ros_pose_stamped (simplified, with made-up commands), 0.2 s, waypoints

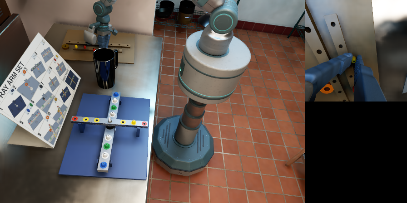R 641 -26 929, 5 15 -99, 33 93 15, 12. Base. Camera 266 1017 1777, 2 -65 -76, -98 -15 10
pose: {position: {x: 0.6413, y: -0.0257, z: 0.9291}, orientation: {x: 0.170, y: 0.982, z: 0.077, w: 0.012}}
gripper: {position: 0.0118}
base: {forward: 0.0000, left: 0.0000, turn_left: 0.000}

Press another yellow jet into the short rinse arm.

pose: {position: {x: 0.6417, y: -0.0255, z: 0.9441}, orientation: {x: 0.171, y: 0.982, z: 0.077, w: 0.013}}
gripper: {position: 0.0093}
